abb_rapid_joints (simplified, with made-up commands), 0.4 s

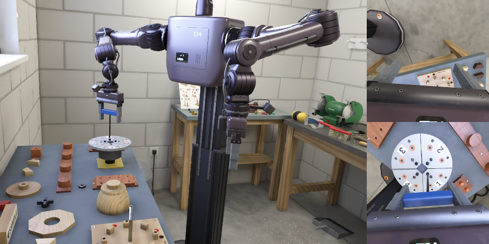R joints 60 84 -79 136 -79 -15 -53, 285 -298 205, -1 0 -100, 23 -97 0, 79. L joints 120 68 -133 105 -73 6 66, 439 380 253, 0 0 -100, 84 54 1, 110. Torso joints 916. Base. Camera 1192 745 552, -79 -56 -25, -59 80 7
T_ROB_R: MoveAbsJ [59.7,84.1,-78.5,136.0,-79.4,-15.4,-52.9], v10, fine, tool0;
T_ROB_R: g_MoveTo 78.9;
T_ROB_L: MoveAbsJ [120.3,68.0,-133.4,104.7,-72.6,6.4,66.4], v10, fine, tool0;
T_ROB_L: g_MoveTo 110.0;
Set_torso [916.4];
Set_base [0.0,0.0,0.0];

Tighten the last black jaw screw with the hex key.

T_ROB_R: MoveAbsJ [65.7,84.1,-84.9,136.3,-78.8,-15.7,-102.3], v80, fine, tool0;
T_ROB_R: g_MoveTo 69.3;
Set_base [0.1,0.0,0.0];
